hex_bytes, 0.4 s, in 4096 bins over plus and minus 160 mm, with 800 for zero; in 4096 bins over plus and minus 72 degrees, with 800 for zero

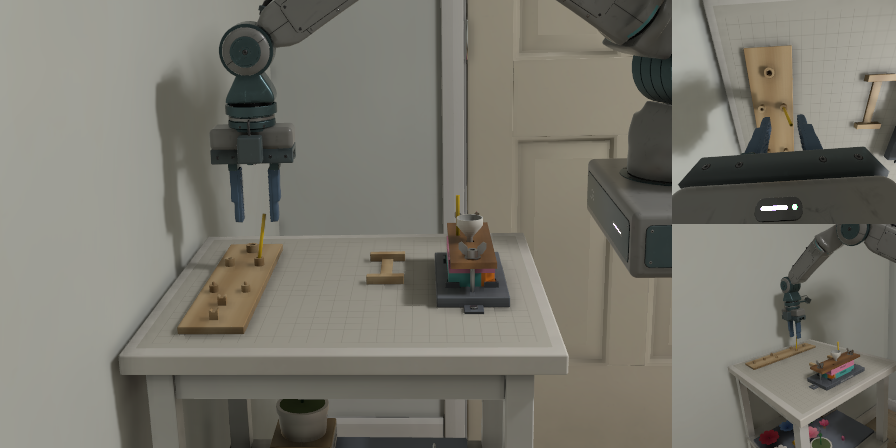R -122 335 1297, -1 100 0, 100 1 -5, 37. Base. Camera 1242, -1 26 96, 100 4 0

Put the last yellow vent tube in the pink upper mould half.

800801847800800800A94800800800
